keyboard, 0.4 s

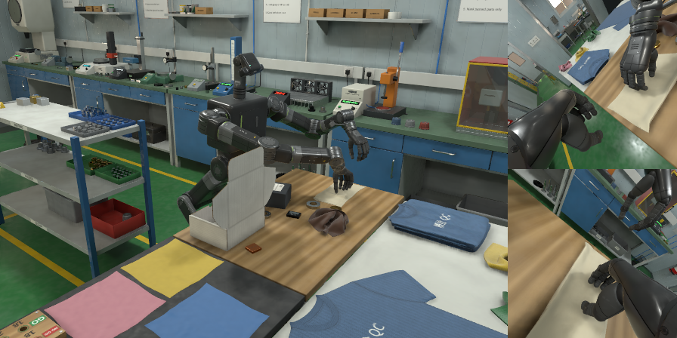R 410 817 1841, 0 100 -1, 59 1 80, 36, tips 15 21 124, 21 72 125, 4 73 126, -13 73 121, -27 75 110. L 517 716 2000, 4 100 -8, -50 9 86, 30, tips 15 -24 124, 21 -69 125, 4 -69 125, -13 -70 122, -27 -72 109. Base. Camera 1659, 0 36 93, 100 -1 0

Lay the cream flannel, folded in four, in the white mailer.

R> f8 L> x1
